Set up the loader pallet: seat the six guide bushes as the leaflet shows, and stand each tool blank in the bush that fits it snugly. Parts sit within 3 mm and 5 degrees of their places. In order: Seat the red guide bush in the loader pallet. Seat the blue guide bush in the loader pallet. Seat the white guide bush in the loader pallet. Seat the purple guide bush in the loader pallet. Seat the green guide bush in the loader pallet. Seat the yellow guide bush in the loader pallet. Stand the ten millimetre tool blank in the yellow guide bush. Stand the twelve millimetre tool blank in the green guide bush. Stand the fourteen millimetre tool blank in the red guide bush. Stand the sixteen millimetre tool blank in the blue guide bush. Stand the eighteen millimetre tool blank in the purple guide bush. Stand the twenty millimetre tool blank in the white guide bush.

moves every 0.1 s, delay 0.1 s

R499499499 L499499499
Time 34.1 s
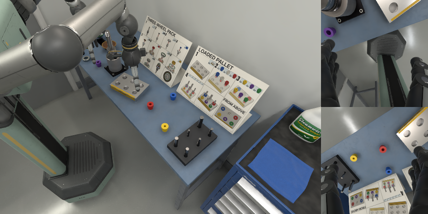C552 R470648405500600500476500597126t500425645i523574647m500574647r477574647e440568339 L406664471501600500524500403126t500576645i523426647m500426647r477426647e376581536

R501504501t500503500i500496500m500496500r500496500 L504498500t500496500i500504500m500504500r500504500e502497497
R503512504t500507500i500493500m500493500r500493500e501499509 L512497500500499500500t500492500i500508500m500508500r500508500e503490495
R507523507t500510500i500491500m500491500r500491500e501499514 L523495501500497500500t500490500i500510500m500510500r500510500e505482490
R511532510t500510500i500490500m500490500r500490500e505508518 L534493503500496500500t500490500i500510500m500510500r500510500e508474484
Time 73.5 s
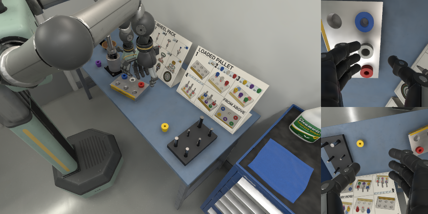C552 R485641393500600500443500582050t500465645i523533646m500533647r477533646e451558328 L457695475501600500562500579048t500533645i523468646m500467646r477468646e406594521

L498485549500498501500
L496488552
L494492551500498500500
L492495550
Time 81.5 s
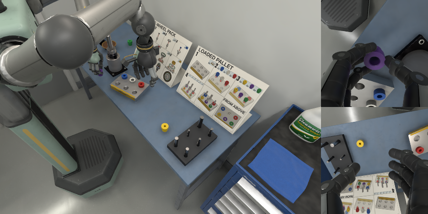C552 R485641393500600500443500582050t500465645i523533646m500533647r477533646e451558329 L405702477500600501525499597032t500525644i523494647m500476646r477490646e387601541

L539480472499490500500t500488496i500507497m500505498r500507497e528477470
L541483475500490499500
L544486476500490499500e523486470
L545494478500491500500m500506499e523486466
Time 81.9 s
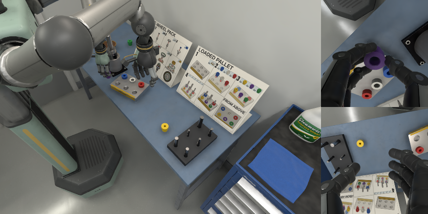C552 R485641393500600500443500582050t500465645i523533646m500533647r477533646e451558329 L422694464500600501509499600032t500526644i523495647m500476646r477490646e401592527

L545503479500492500500e522497467
L539512482500493499500e519510472
L529520487499494499500t500486496e515516477
L517522493499496499500t500484495i500508497m500507498r500508497e510518485
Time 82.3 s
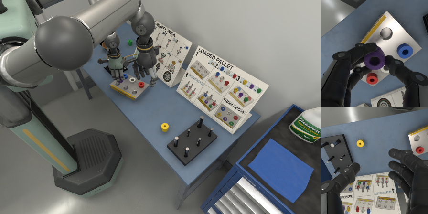C552 R485641393500600500443500582050t500465645i523533646m500533647r477533646e451558329 L442695454499600501496499600032t500526644i523495647m500476646r477490646e411591512

L508519497500498499500t500483494i500509496m500508498r500509496
L501512500500499499500t500482494i500510496m500509498r500510496
L499505500t500485495i500508496m500507498r500509496
Lt500488496i500507497m500506498r500507497
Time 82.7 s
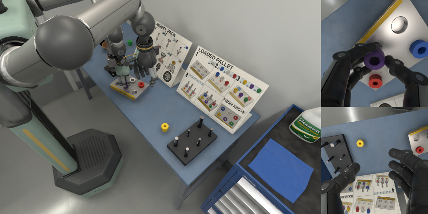C552 R485641393500600500443500582050t500465645i523533646m500533647r477533646e451558329 L447703452499600500492500600032t500525644i523495647m500476646r477490646e414597508

hold
hold
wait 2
L498499501
L497499501
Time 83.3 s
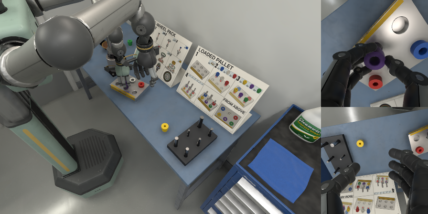C552 R485641393500600500443500582050t500465645i523533646m500533647r477533646e451558329 L447704452500600500492500600032t500526644i523495647m500476646r477490646e414597508

hold
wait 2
L499500500
L498502500
L497504500
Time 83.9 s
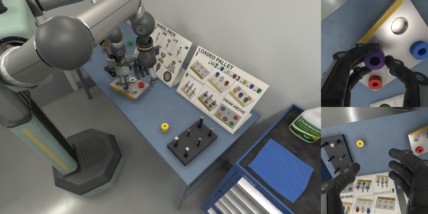C552 R485641393500600500443500582050t500465645i523533646m500533647r477533646e451558329 L447704452500600500492500600032t500526644i523495647m500476646r477490646e414597508

L497505501
L498505501
L499505500
L499505500
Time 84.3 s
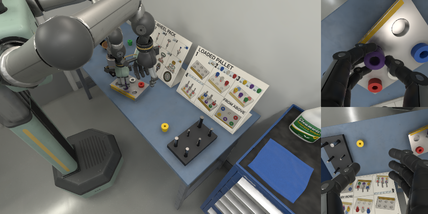C552 R485641393500600500443500582050t500465645i523533646m500533647r477533646e451558329 L446706452500600500492500600032t500526644i523495647m500476646r477490646e414598508

L499505501
L499504501
L498504500
L498505500
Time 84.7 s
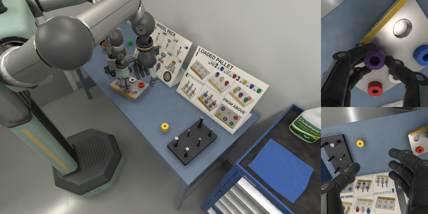C552 R485641393500600500443500582050t500465645i523533646m500533647r477533646e451558329 L446708452500600500492500600032t500526644i523495647m500476646r477490646e414600508

L499505501
L499503501
hold
Lt500486496m500506499
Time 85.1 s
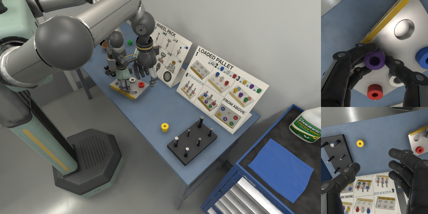C552 R485641393500600500443500582050t500465645i523533646m500533647r477533646e451558329 L446710452500600500492500600032t500526644i523495647m500476646r477490646e414602507

Lt500484495m500507499r500508497
Lt500488496i500506497m500505499r500506497
Lt500494499i500503499m500502500r500503499
Lt500501500i500500501m500500499r500500501
Li500499500m500499500r500499500
hold
Lt500501500i500499500m500499500r500499500
Li500498500m500498500r500498500
Lt500505500i500493500m500495500r500493500
Lt500509500i500485499m500491500r500484500
L499500500t500511500i500482499m500489501r500479500
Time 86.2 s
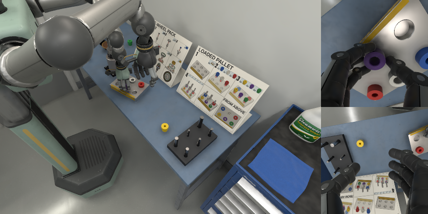C552 R485641393500600500443500582050t500465645i523533646m500533647r477533646e451558329 L446711452500600500492500600038t500529645i523492647m500473646r477487646e414602507

Lt500509500i500479499m500493500r500476499
Lt500505500i500485500r500480499
Lt500501500i500492501m500497500r500488499
L499494500t500499500r500503501
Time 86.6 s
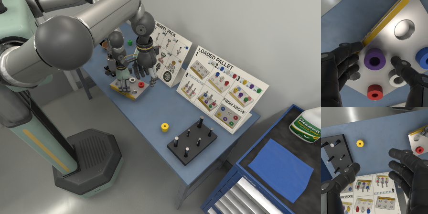C552 R485641393500600500443500582050t500465645i523533646m500533647r477533646e451558329 L446711452500600500492500600057t500539645i523470646m500464646r477462646e414602507

L499486500t500498500m500501501r500502501
L499475504500499500500t500495500m500504500r500505501
L499466511500497500500r500505500
L499461520500496500500m500503500e488474517
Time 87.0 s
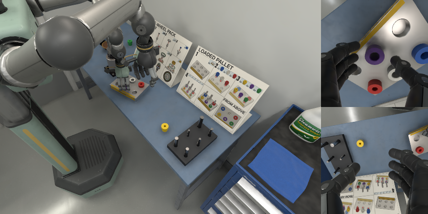C552 R485641393500600500443500582050t500465645i523533646m500533647r477533646e451558329 L447705453500600500491500600055t500537645i523467647m500465647r477462646e413598509

L499461529500496500500i500501500m500501500r500501500e483471522
L499463537500495500500t500490498i500505499m500505500r500504500
L499467541500495500500t500499500i500501500m500501500r500501500
L499470543500495500500i500499500r500502500
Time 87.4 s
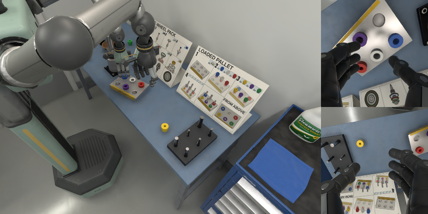C552 R485641393500600500443500582050t500465645i523533646m500533647r477533646e451558329 L447688465500600500485500599047t500533644i523469647m500468646r477466646e406587519

L499472544501494501500t500504501e476480521
L499474545501494501500m500499500e476474515
L500477546500494500500e475477515
L499481548500494500500
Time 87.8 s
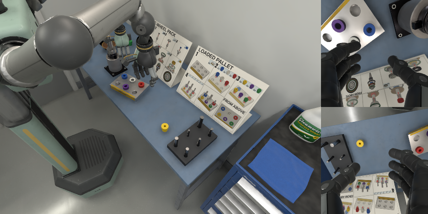C552 R485641393500600500443500582050t500465645i523533646m500533647r477533646e451558328 L447676484500600500476500597047t500533645i523468646m500468646r477467646e394577529

L498484551500493500500
L498488552500493500500
L497492552501493500500
L496498551501493500500
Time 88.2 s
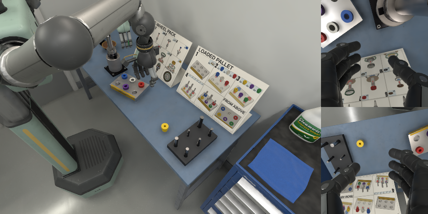C552 R485641393500600500443500582050t500465645i523533646m500533647r477533646e451558328 L447669506500600500466500594048t500534645i523468646m500468646r477467646e383573537

L496502551500493500500e487504510
L495507552500493500500e490505508
L495510551501494500500
L495514549501494500500
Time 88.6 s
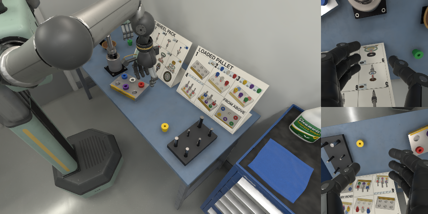C552 R485641393500600500443500582050t500465645i523533646m500533647r477533646e451558328 L446669529500600499457500590048t500534645i523468646m500468646r477467646e376575542

L495518549501493500500
L494521546501494499500
L494523545501494499500
L495525543501494500500
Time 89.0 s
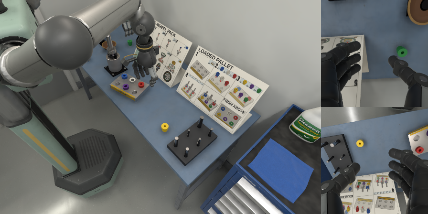C552 R485641393500600500443500582050t500465645i523533646m500533647r477533646e451558328 L444677551500600500448500586048t500534645i523468646m500468646r477467646e374581546

L494528543500494500500
L495530539500495499500e509529501
L495534538501495499500e513535498
L496534530501496500500e515533497
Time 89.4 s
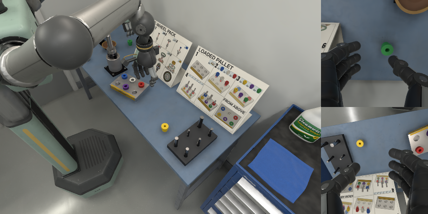C552 R485641393500600500443500582050t500465645i523533646m500533647r477533646e451558328 L443690570500600499441500581048t500534645i523468646m500468646r477467646e376591547

L497531520501497500500e515530494
L498525510501498499500e509524495
L498517503e506518497
L499509500e505511497
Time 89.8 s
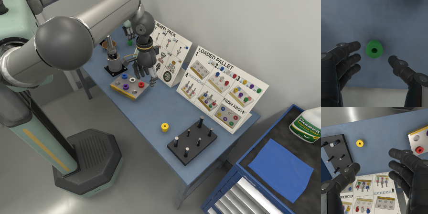C552 R485641394500600500443501582050t500465645i523533646m500533647r477533646e451558328 L442704580500600500437500578048t500534645i523468646m500468646r477467646e381604545

hold
L499500499
L499498499500499500500
hold
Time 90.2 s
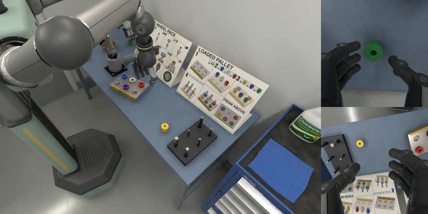C552 R485641394500600500443500582050t500465645i523533646m500533647r477533646e451558328 L442707581501600500437500578048t500534645i523468646m500468646r477467646e381606545

hold
L499504498
L501511497
L501513498
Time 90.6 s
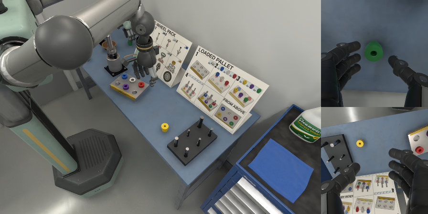C552 R485641393500600500443500582050t500465645i523533646m500533647r477533646e451558328 L442708580500600500436500577048t500534645i523468646m500468646r477467646e382607545

L499512499
L498508499
hold
hold
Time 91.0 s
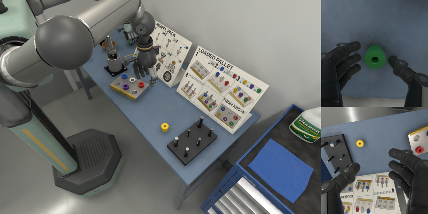C552 R485641394500600500443501582050t500465645i523533646m500533647r477533646e451558328 L442713580500600500436500577048t500534645i523468646m500468646r477467646e383610543

hold
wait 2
L499499498
hold
hold
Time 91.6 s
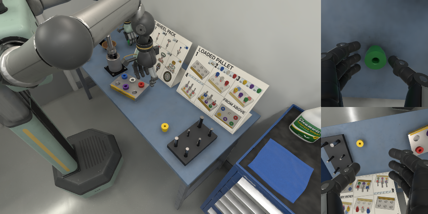C552 R485641394500600500443500582050t500465645i523533646m500533647r477533646e451558328 L442713580500600500436500577048t500534645i523468646m500468646r477467646e383610543

Lt500499500
Lt500496500i500504500m500503500r500503500
Lt500495500i500505500m500505500r500505500
Lt500495500i500505500
Lt500495500i500505500m500505500r500505500
Lt500495500i500505500m500505500r500504500
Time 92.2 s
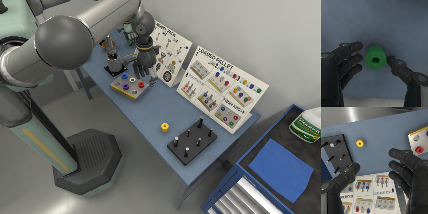C552 R485641394500600500443500582050t500465645i523533646m500533647r477533646e451558328 L442713580500600500436500577041t500530645i523472646m500472646r477471646e383610543

Lt500495500i500505500r500504500
Lt500499500i500505500m500501500r500504500
Li500505500m500499500r500504500
Li500505500r500504500
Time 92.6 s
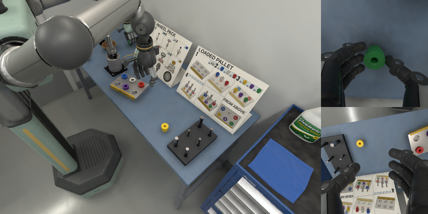C552 R485641393500600500443501582050t500465645i523533646m500533647r477533646e451558328 L442713580500600500436500577034t500527645i523478646m500474647r477476646e383610543

Li500505500r500504500
Li500505500r500504500
Li500505500r500504500
Li500505500r500504500
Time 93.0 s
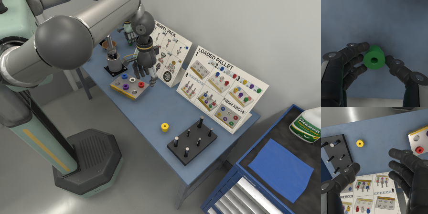C552 R485641394500600500443501582050t500465645i523533646m500533647r477533646e451558328 L442713580500600500436500577036t500527645i523484646m500473647r477481646e383610543

Li500505500r500504500
Li500505500r500504500
Li500505500r500504500
Li500500499r500504500
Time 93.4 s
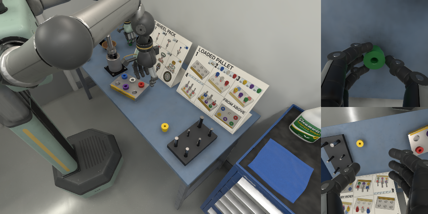C552 R485641393500600500443501582050t500465645i523533646m500533647r477533646e451558328 L442713580500600500436500577036t500527645i523489647m500473647r477485646e383610543

Li500499500r500504500
Lr500505500
Lr500505500
Lr500505500
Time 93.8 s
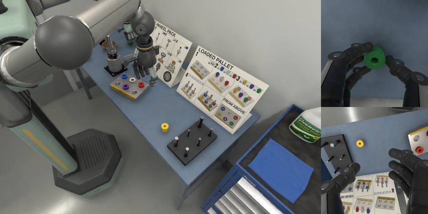C552 R485641393500600500443500582050t500465645i523533646m500533647r477533646e451558328 L442713580500600500436500577036t500527645i523489647m500473647r477489647e383610543

L499499499r500506500
Lt500494499i500503499m500503500r500503499
Lt500487496i500507497m500506498r500506496
Lt500480493i500510496m500510498r500510495
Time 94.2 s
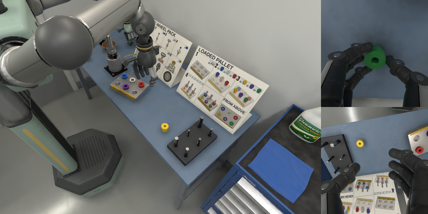C552 R485641393500600500443500582050t500465645i523533646m500533647r477533646e451558328 L442713580500600500436500577036t500527645i523489647m500474647r477491648e383610543

Lt500483494i500508497m500508498r500509496
L499493498t500487496i500506498m500506499r500507497
L499483497500501500500
L500473491t500488496
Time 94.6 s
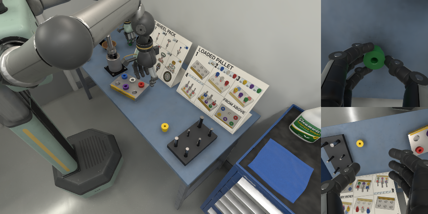C552 R485641394500600500443501582050t500465645i523533646m500533647r477533646e451558328 L442712580500600500436500577032t500525644i523490646m500475646r477491647e383610543

L501465481500502500500
L503463470500503500500
L506467460500503500500t500487496i500507497m500507498
L509474453500503500500t500488496
